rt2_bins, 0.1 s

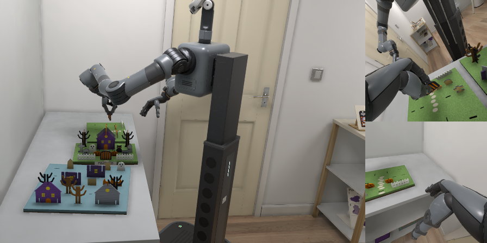R 430 -110 77, -10 52 -85, 99 2 -10, 96, tips 17 -13 122, 29 106 123, 6 107 125, -18 107 121. L 475 203 149, -4 -5 -100, 59 81 -7, 0, tips 16 -38 123, 24 -52 124, 6 -51 125, -13 -42 57. Base. Camera -810 1639 764, 47 -82 -32, -85 -52 9

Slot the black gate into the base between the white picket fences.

0 128 128 128 128 128 128 0 128 128 128 128 128 128 128 128 128 128 128 128 124 111 119 127 127 118 255 128 128 128 128 128 128 128 128 128 128 128 128 128 128 128
